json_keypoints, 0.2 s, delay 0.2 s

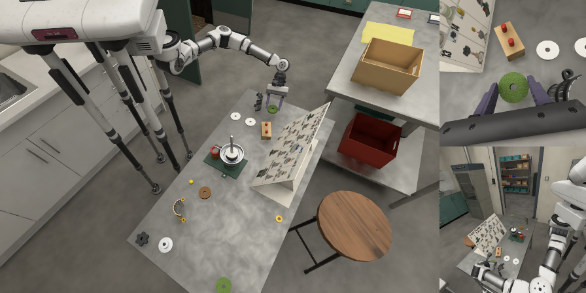R 748 -41 63, -20 -58 -79, -95 32 0, 57. Base. Camera 478 -847 928, -3 54 -84, 100 -2 -5
{"arm": {"points": [772.0, 29.1, 157.2, 784.8, -53.2, 62.7, 712.0, -28.8, 62.7]}, "base": [0.0, 0.0, 0.000]}

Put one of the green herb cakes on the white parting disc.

{"arm": {"points": [730.6, -37.2, 215.8, 738.8, -118.4, 121.5, 674.6, -96.7, 121.7]}}
